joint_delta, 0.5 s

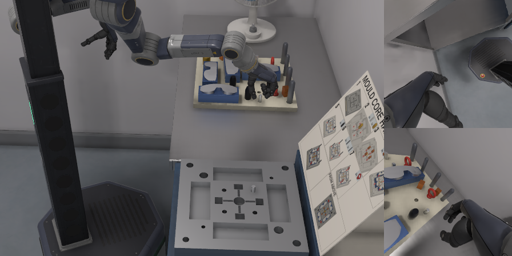R joints -39 39 76 94 -17 -72 -38, 534 -278 93, 0 -1 -100, 100 -10 0, 26, tips 15 27 125, 24 67 125, 6 67 125, -10 40 66, -22 39 60. L joints -11 -41 13 135 -1 -100 0, 117 258 63, -67 14 -73, -75 -9 66, 96, tips 15 12 123, 21 -106 124, 4 -106 125, -13 -107 122, -28 -104 102. Torso joints 690. Base. Camera -243 -1524 1087, 31 72 -62, 92 -39 1

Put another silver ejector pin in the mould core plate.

R497500461402533545468501t500499500i499501500m500500500r500500500l500500500 L500499500501500500500500 B500500500
